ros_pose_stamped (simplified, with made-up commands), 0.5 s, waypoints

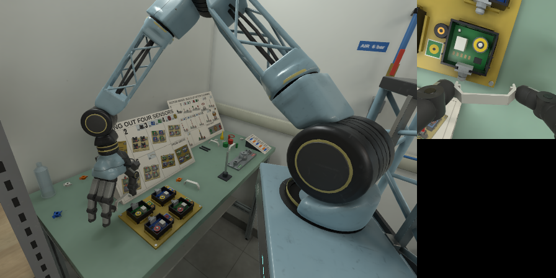R 594 -124 79, -17 5 -98, 22 97 1, 68, tips 0 -48 175, 30 95 176, 0 43 175, -30 95 176. Base. Camera 250 362 584, 12 -89 -43, -98 -17 8
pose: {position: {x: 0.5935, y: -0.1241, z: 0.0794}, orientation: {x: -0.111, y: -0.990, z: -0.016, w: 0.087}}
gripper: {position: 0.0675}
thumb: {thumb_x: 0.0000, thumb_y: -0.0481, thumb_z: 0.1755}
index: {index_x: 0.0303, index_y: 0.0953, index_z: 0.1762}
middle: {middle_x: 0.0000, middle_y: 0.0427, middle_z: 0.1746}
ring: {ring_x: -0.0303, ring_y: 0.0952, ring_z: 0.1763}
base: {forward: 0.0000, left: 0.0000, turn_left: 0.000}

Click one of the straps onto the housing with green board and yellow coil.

pose: {position: {x: 0.5506, y: -0.1426, z: 0.0655}, orientation: {x: -0.227, y: -0.966, z: -0.034, w: 0.117}}
gripper: {position: 0.0526}
thumb: {thumb_x: 0.0000, thumb_y: -0.0400, thumb_z: 0.1744}
index: {index_x: 0.0303, index_y: 0.0949, index_z: 0.1764}
middle: {middle_x: 0.0000, middle_y: 0.0314, middle_z: 0.1723}
ring: {ring_x: -0.0303, ring_y: 0.0948, ring_z: 0.1764}
